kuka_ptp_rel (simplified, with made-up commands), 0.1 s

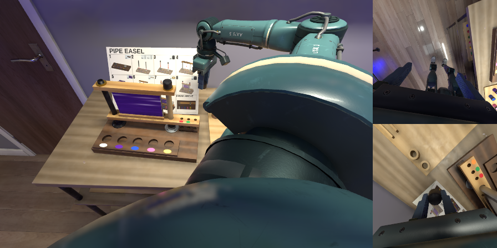R joints 83 94 -91 88 -89 81 -7, 344 -590 184, 0 1 -100, -2 100 1, 31. L joints 105 50 -86 118 -74 99 -110, 376 180 337, 0 0 -100, 0 -100 0, 110. Torso joints 501. Base. Head -56 48. Camera 74 -65 587, 37 -55 -75, -83 -56 0

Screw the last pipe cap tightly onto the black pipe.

R: PTP_REL {A1 0.23, A2 -2.24, A3 1.31, A4 -0.53, A5 -0.15, A6 1.27, A7 -8.33}
R: GRIP(0.4)
